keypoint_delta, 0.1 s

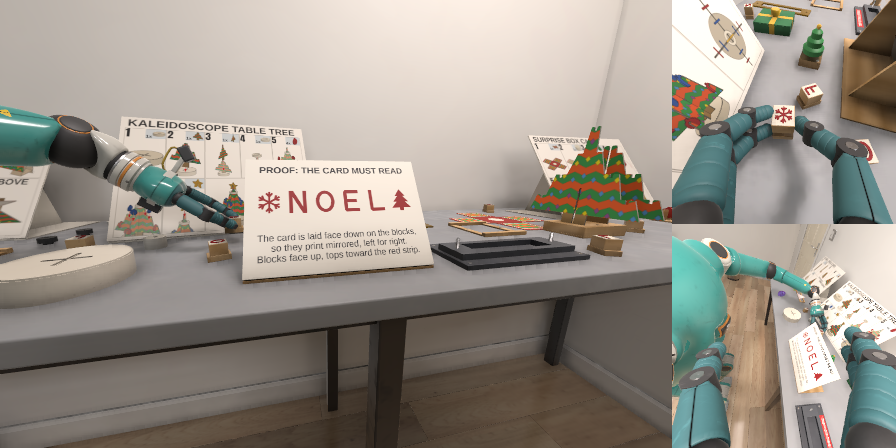R 207 -219 158, -92 40 4, -9 -30 95, 126, tips 0 -75 146, 12 74 147, -12 74 147. L -210 85 429, 73 57 37, 45 0 -89, 20, tips 0 18 145, 12 -19 147, -12 -19 147. Base. Camera 129, 0 21 98, 100 0 0

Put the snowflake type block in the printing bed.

R500500500 L499503500495497513509498486t500494498i500505499m500504499
